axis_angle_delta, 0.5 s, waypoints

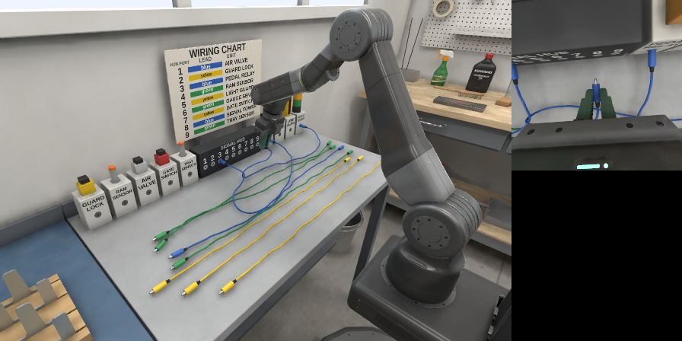R 683 -123 74, 25 0 -97, -1 -100 0, 11. Base. Camera 16 627 556, 59 -63 -51, -72 -69 1

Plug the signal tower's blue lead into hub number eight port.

position: 2.7 -0.9 -2.6; rotation: -0.34 -0.75 0.56 0.5; gripper: 0.0
base: 0.0 0.0 0.0
